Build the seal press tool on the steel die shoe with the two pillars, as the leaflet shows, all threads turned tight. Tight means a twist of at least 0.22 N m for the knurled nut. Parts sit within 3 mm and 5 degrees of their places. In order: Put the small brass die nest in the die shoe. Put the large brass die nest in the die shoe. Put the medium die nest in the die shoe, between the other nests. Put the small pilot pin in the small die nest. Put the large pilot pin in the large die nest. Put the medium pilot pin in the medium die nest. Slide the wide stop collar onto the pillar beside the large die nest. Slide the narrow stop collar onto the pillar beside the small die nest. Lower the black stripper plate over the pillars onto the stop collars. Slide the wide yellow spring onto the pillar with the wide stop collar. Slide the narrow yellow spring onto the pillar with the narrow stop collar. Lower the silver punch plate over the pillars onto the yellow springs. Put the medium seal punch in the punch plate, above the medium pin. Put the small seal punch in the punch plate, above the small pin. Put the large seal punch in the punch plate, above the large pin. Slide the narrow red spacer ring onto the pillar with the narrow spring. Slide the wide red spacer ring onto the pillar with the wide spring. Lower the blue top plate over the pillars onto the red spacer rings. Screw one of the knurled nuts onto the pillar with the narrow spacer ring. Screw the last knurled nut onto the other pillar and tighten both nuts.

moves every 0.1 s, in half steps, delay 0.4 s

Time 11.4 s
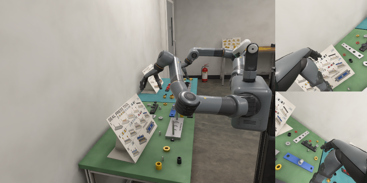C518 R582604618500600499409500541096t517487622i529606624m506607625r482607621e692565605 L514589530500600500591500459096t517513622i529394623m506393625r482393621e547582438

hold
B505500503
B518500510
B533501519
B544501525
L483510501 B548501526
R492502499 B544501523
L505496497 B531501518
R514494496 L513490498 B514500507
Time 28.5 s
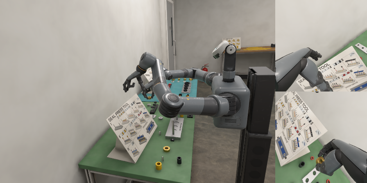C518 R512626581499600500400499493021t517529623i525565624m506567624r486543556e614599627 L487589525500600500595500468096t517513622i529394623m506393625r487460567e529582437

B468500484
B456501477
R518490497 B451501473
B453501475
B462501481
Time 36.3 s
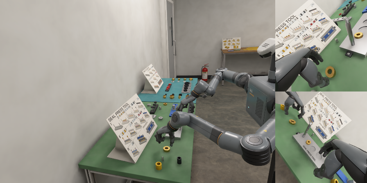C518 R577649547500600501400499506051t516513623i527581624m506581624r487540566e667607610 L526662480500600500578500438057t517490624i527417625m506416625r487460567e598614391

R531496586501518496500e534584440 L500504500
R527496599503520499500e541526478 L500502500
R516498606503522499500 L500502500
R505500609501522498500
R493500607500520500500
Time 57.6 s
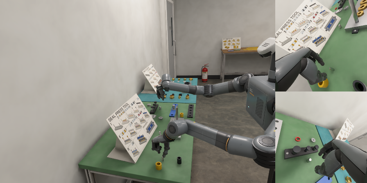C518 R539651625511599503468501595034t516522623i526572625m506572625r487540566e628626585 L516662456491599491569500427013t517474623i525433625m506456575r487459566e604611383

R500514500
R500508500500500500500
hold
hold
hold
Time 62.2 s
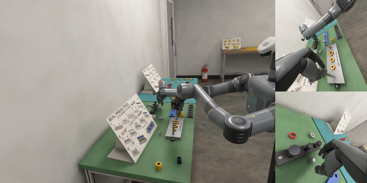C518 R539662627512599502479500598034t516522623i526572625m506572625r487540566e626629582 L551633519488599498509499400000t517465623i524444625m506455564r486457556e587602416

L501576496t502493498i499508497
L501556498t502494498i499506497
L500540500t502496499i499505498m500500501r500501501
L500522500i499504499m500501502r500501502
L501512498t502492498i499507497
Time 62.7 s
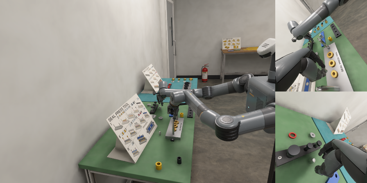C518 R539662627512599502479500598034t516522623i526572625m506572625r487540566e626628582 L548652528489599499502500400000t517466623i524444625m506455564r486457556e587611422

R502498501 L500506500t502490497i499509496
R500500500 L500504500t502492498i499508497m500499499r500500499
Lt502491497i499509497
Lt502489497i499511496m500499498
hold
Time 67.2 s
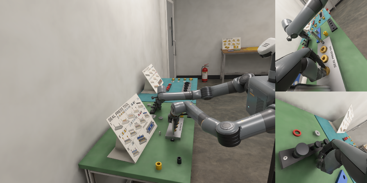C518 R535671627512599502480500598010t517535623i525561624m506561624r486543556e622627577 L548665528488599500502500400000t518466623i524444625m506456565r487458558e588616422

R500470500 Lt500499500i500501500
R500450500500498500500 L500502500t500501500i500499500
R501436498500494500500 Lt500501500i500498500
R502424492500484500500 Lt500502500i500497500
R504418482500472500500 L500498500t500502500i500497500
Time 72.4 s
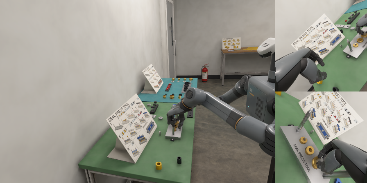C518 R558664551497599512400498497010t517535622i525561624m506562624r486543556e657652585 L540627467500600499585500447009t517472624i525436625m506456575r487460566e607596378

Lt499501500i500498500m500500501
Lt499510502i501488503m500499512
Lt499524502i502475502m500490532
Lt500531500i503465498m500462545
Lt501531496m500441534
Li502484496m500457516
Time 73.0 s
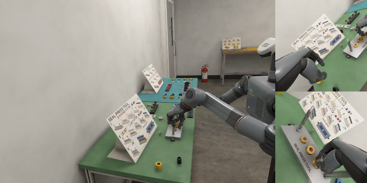C518 R558665551497599512400498497010t517535622i525561624m506562624r486543556e657652585 L540627467500600499585500447011t517472624i525434625m506456576r487460566e607596378

Lm500476501
Lm500489499
hold
Rt502517494i500493498m500489495 Lm500496500
hold
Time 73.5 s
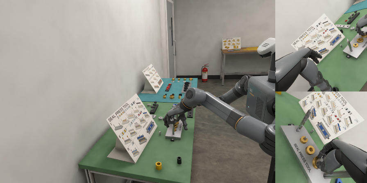C518 R558665551497599512400498497010t517535622i525561624m506562624r486543556e657652585 L540627467500600499585500447096t517511622i529396624m506402625r487460566e607596378

Rt501515495i500494498
Rm500490496
Rt501514495i500495498
Rm500491496
hold
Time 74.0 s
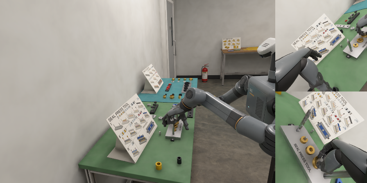C518 R558665551497599512400498497010t517535622i525561624m506562624r486543556e657652585 L540627467500600499585500447096t517513622i529394623m506393624r487460566e607596378

hold
Rt501516494i500494498m500489495
hold
Rt502517494i500493498
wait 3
Rt501517494
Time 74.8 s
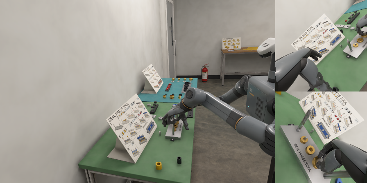C518 R558665551497599512400498497010t517535622i525561624m506562624r486543556e657652585 L540627467500600499585500447096t517513622i529394623m506393624r487460566e607596378

hold
hold
hold
hold
hold
Rt501516494i500494498
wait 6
Rt501511496i500496499m500492497 L496490513500504500500t500490502i499508502m500504500
Rt500503499i500499500m500498499 L489482532500512500500t500484502i499514501m500510500
Rt500499500i500501500m500501500 L481486551500518500500t500483501i499515501m500513500
Rt500499500i500501500m500501500 L476496566500520500500t500488500i499512500m500513500
Rt500499500i500502500m500502500 L472504579500524500500t500488500i499512500m500512500e452506562
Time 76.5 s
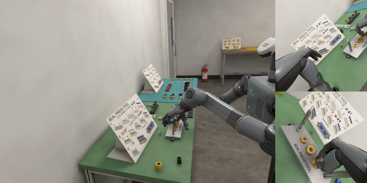C518 R558665551497599512400498497010t517535622i525561624m506562624r486543556e657652585 L540627467500600499585500447096t517513622i529394623m506393624r487460566e606597379

R500496500t500498500i500503500m500502500 L469514589502528501500t499486500i499512500m500512500
R502482501498502499500t500494500i501505500m500505500r500499502 L468522591502528501500t499485500i499512500m500512500
R499466502496502499500t500493500m500504500r500499505 L469528589502528501500i499511500m500512500
R487452508490504499500r500499505 L470536587501530503500t500498500i500505500m500512500
R469444517483506501500t500496500i500502500m500502500r500499505 L470544585501530503500t500499500i500504500m500505500
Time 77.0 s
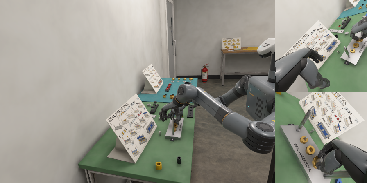C518 R558665551497599513400498497015t517533623i525564624m506564624r486543556e657652585 L533625484500600499573499432058t517490624i527417625m506412624r487460566e595599394

R446448531477510499500t500492500i501507500m500507500r500499505 L470554581502528501500t500501500i500501500
R427456544475512500500t500491501i501508501m500508501r500499505 L471560575502528501500t501493499i500505499m500502499r500500499
R414470552472512501500i501506500m500506500 L475570563501528503500t500499500i500501500m500502500r500500501
R409480554472512501500 L481574553501528503500t501495499i500503499m500503499r500500499
R407490554472512503500t500499500 L487572534502524501500t500501500i500498500m500501500r500500501
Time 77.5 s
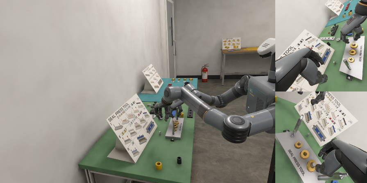C518 R553654553498600503400498501028t517525623i526569624m506569624r487541562e649649584 L525635508500600499551499414034t516479624i526429625m506428624r487460566e587604417

R407500554471512505500 L491566520502520501500
R409514552472512503500 L495552509499514502500m500500501
R412524549473512504500 L499536502499508502500e503506511
R427536544477512507500 L500520500
R445544535481512506500 L501510498
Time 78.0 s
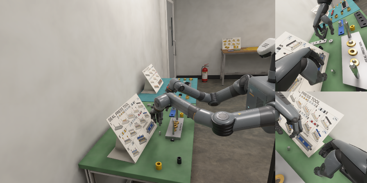C518 R532647565497598480401500511043t517517624i526576624m506577624r487540566e636643581 L520652521500600500530500405027t517474623i525432624m506430624r487460566e586609433

R468542521486508504500 L503506499
R488534511492506504500 L500502500
R497526503
R500516500
R500508500
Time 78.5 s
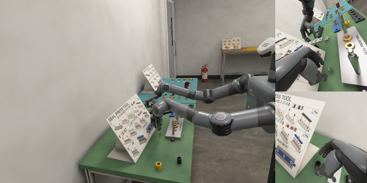C518 R510656577492589456402501521043t517517624i526577624m506577624r487540566e623632574 L520661523499600500523500403030t517476623i526430624m506430625r487460567e587612437

hold
hold
hold
hold
L513516504500502500500
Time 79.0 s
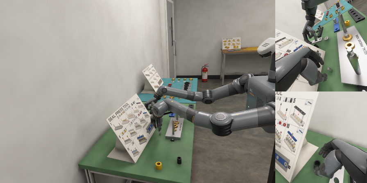C518 R509660577489588454403500523043t517517624i526577624m506577624r487540566e623634574 L520661523499600500524500403030t517476623i526430624m506430625r487460567e587612437

L524534510500504500500
L518542508
L505538504t500498500i500501500m500503500
L502528501t500493500i499507500m500509500
L502514501t500489500i499511500m500511500
L500504500i499510500m500505499
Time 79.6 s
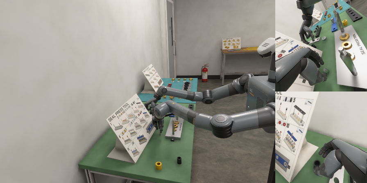C518 R509661577489588454403500523043t517517624i526577624m506577624r487540566e623634574 L523667524499600500522500402030t517476623i526430624m506430625r487460567e588615436

Lt500497500i500504500m500504500
Lm500501500
Lt501493497i500504498m500505498r500500498
Lt502486495i499507497m500507496r500500497
Lt501489496i500505498m500506497r500500497
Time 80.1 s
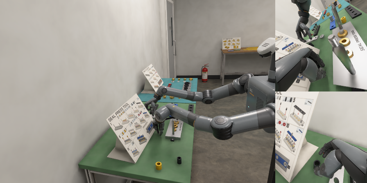C518 R509660577489588454403500523043t517517624i526577624m506577624r487540566e623634574 L523671524499600500522500402010t517466623i525440625m506440624r487460567e588617437

Lt501488496i500506498m500507497r500500497
Lt501485495i499508498m500508497r500500497
Lt501484494i499508497r500500497
Lt502483494i499509497m500509496r500500497
L500496500t502484494r500500497
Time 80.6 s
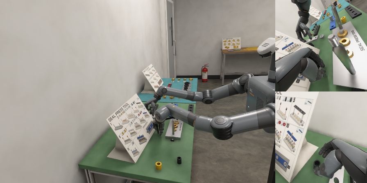C518 R509661577489588454403500523043t517517624i526577624m506577624r487540566e623634574 L523671524499600500522500402006t517464622i525442624m506442624r487460564e588617437

L500482500
L502464501500498500500t502485495i499508497r500499498
L506446502500494500500
L513432504501490498500
L526418511501486498500t501486495m500508496r500499499e492468474
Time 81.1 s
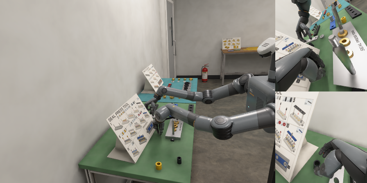C518 R509661577489588454403500523043t517517624i526577624m506577624r487540566e623634574 L523670524499600500522500402005t517464622i524442624m506442624r487460559e588616437

L543416522500482500500t501485494m500509496e492462474
L567430532498482499500r500499499
L584454540499482497500t501486495r500499499
L591488544501482498500
L585520542501482498500
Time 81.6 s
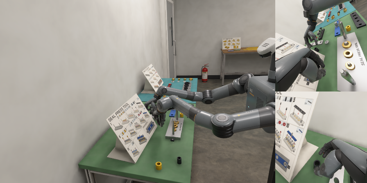C518 R508661577489588454403500523043t517517624i526577624m506577624r487540566e623634574 L528651527500600500532500405005t517464622i524442624m506442624r487458557e586609431

L565548532501484498500
L542560520501488498500
L522552511500492500500
L508538502500494500500
L502522501
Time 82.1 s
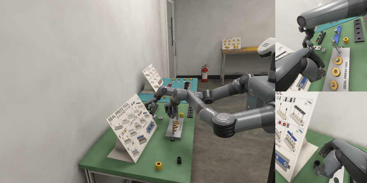C518 R509660577489588454403500523043t517517624i526577624m506577624r487540566e623634574 L550650537501600500548499412005t517464622i524442624m506442624r486457556e586610430

L500516500
L500508500
hold
hold
hold
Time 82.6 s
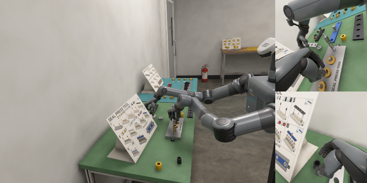C518 R509660577489588454403500523043t517517624i526577624m506577624r487540566e623634574 L553660539501600500551499414005t517464622i524442624m506442624r486457556e588616430

hold
R495516490 L500506500
R490532480 L500512500503500499500
R490540484 L500514500
R496536494t500503500i500498500m500498500 L498510499
R501524498t500509500i499492500m500492500 L500508500
R502512501t500512500i499489500m500489500 L502508501
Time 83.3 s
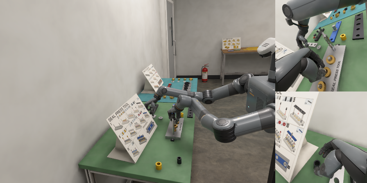C518 R508663576489588454403500523043t517517624i526577624m506577624r487540566e623634572 L553661539501600500551500414005t517464622i524442624m506442624r486457556e588617430

Rt500510500i499489500m500489500 L502510501
Rt500506498i500498499m500497499r500500499 L501512498
Rt501515495i500495498m500494497r500500497
Rt503526490i499490496m500490495 L500502500
Rt503525491i499488496m500488495r500500497
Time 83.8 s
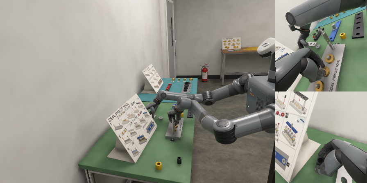C518 R507670575489588454403500523025t517526624i525568624m506568624r487540566e623635571 L553664539502600501551500414005t517464622i524442624m506442624r486457556e588618430

Ri499486496m500487495r500500497
Rr500500497
Rt503524491r500500497
Rr500500497
hold
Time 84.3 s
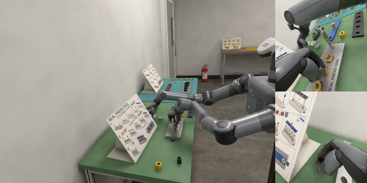C518 R507670575489588454403500523019t517531622i525566624m506566624r487540563e623635571 L553665539502600501551500414005t517464622i524442624m506442624r486457556e588619430

R500496500 Lt501489496i500506498m500506497
R502484501r500501499 Lt500496499i500502499m500502499
R503466499500498500500 Lt500501500i500499500m500499500
R509450497500496500500 Lt500501500i500499500m500499500
R521436494500494500500r500501499 Lt500502500i500498500m500498500
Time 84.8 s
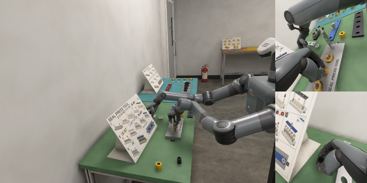C518 R507670575489588454403500523019t517530622i525566624m506566624r487540558e623635571 L553665539502600501551500414005t517464622i524442624m506442624r486457556e588619430

R541432490500492500500 Lt500502500i500498500m500498500
R559430486500490500500 L503496499t500505500i501494500m500493500r500501502
R575434482500490500500e545524536 L503482499t500505500r500501505e496484499
R585438479498488499500 L500464500t500504501i500495501r500503506
R589444479498488499500 L501444496500496500500t500503501r500502506
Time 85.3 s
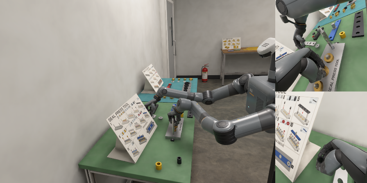C518 R510658574491588454402500520019t517530622i525566624m506566624r487542557e626636574 L552665539502600501551500414011t517467623i525440624m506440624r486457556e588619430

R591448479498488499500 L508432490501492498500t500504500i500496500m500497500r500501505
R595452480499488497500 L518430464504484495500t500508500i501492500m500492500r500500504
R595454480499488497500 L531442432508476490500m500493500
R595456480498488499500 L535456411508472488500
R592458484499488497500 L535466400508470490500
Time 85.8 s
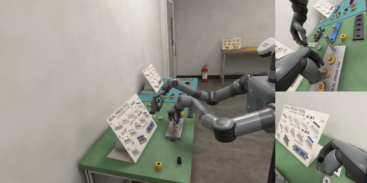C518 R531642569494588454401499511019t517530622i525566624m506566624r487542557e639643582 L553656538502600501553500415023t516473623i525433625m506433624r487460563e587613429

R578466494499488497500 L530476396508470490500e530496396
R561476505499490497500 L525482392510470489500
R533496509 L517488390510470489500
R506514506500496500500 L509494387509470490500
R494518504 L499498388509470490500
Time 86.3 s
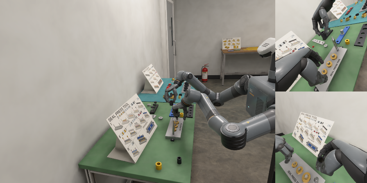C518 R556630564499588453400500502019t517530622i525565624m506566624r487542557e650647587 L561643518508599510572501430038t516480623i526425625m506426624r487460567e591613405

R495512503 L488502387511470491500
R499506502 L480508388511470493500e584466416
L472514392512470495500e584458430
L462518397512470495500
R500500500 L452524402512470495500
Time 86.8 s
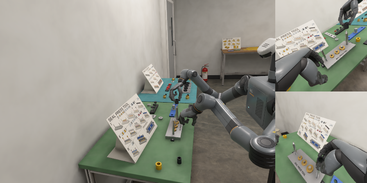C518 R562631566501588453400500497019t517530622i525565624m506566624r487542557e653648587 L563640489512597523588501453038t516480623i526425625m506425624r487460567e609610377

L444534412512470495500
L441542422513470498500
L446550438511472499500
L459552457508478501500
L476546477506484500500
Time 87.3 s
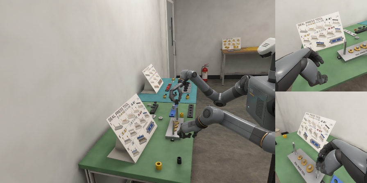C518 R562631566501588453400500497019t517530622i525566624m506566624r487542557e653648587 L553645461507593537598500480038t516480623i526425625m506425624r487460567e628601363

L490536492504490499500
L499524497502494501500
L500514500
L500508500
hold
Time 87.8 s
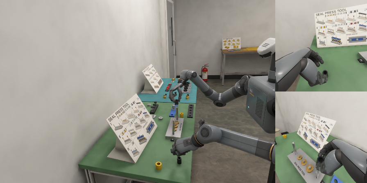C518 R562632566501588453400500497019t517530622i525565624m506566624r487542557e653648587 L542657449500589546600500500038t516480623i526425625m506425624r487460567e631608363

L500502500
L500500500
hold
hold
R501504498501500503500 L496516513
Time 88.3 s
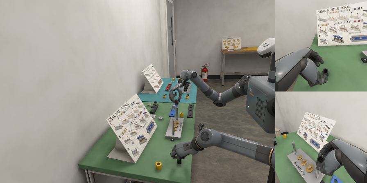C518 R562632566501588453400500497019t517530622i525565624m506566624r487542557e653648587 L542660449499589546600500502038t516480623i526425625m506425624r487460567e631609363

R501510496503500503500 L491532522500502500500
R501518496503500503500 L493538516
R501522498 L498536506t500497500i500503500m500503500
R502522501t502524491r500501499 L502526501t500492500i499508500m500508500
R502522501 L503512499t500488500i499512500m500512500
R500524500 L501504498t501498500i500501500m500501500
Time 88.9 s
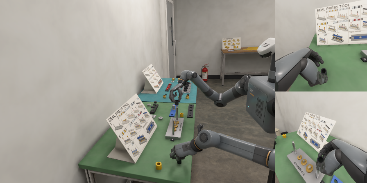C518 R562633566500589454400498497019t517530622i525566624m506566624r487542557e655650586 L541665452499589546600500501038t516480623i526425625m506425624r487460567e629615365

R500526500 Lt501489497i500505498m500505498r500500498e498494499
R500532500 Lt502480493i499509497m500508496r500500497
R500540500 Lt503472490i499515496m500514495r500500497
R500548500 Lt503476491r500500497
R500554500 Li499515495r500500497
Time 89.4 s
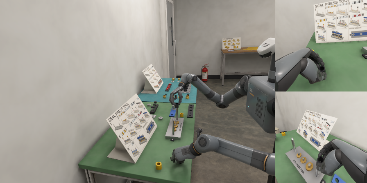C518 R562639566499589454400498497019t516530622i525565624m506566624r486543556e658652585 L541670452499589546600500501023t517472623i525433625m506433624r487460567e629617365

R502556501 Lm500513495r500500497
R502554501 Lr500500497
R500546500 Lt504476491m500512495r500500497
R500540500
R500530500
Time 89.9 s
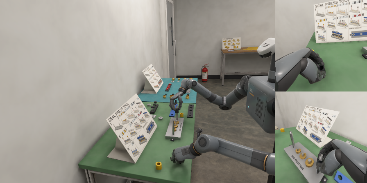C518 R562652566499589454400498497019t516530622i525565624m506566624r486543556e664657582 L541670452499589546600500501015t516467622i525436624m506436624r487460561e629617365

R500522500 Lr500499499
hold
hold
Lr500499499
hold
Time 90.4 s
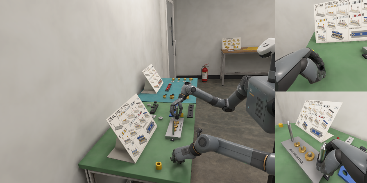C518 R562663566499589454400498497019t516530622i525565624m506566624r486543556e668659580 L541670452499589546600500501015t516467622i525436624m506436624r487460558e629617365

R500500500t502519494i499490497m500490496 L500498500
Rt501506498i500497499m500497499 L500484500
Rt500499500i500501500m500501500 L499468502500502500500
R502500501t500499500i500501500m500501500 L501452504500508500500
Rt500499500i500502500m500502500 L501438511500516500500
Rt500498500i500502500m500502500 L499426523500524500500
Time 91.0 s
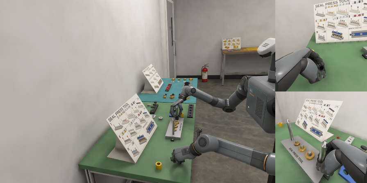C518 R562664566499589454400498497019t516530623i525565624m506566624r486543556e668659580 L541669452499589546600500501015t516467622i525436624m506436624r487458557e629616365

R500498500t500493500i501506500m500506500r500499502 L499418535500528500500
R500482500i501506500r500499505 L500420552500530500500t505476491r500499500
R500464500t500495501i500504501m500503501r500499505 L502426566500530500500
R500446500i500501501r500499505 L502432578500530500500
R500430500r500499505 L502440585500530500500
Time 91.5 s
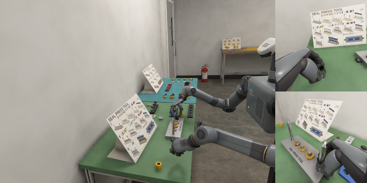C518 R562664566499589454400498497026t516527623i526569624m506569624r486543556e668659580 L541654456506589546599500488015t516467622i525436624m506436624r487458557e625606365

R500414500r500499505 L503450589500530500500
R499404502503500499500 L503458594500532500500e433502562
R499408515511504499500 L503464595500532500500
R499422529519508500500e464458526 L504470598502530501500
R498448550528510499500 L504478598502528501500
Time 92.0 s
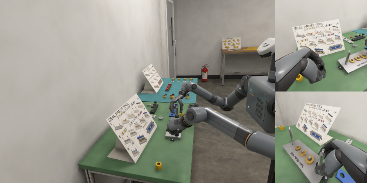C518 R562651566499589454400498498037t516520624i526574625m506573625r487541564e662655584 L541635476518589543592500460015t517467622i525436624m506436624r486457557e610607376

R497476568532512498500 L504484596500528500500
R497506575533514496500 L504494585500524500500
R498524571533514496500 L504504571501520503500
R497538554529512495500 L501514542501514503500
R498544533525510495500 L501520517500508500500
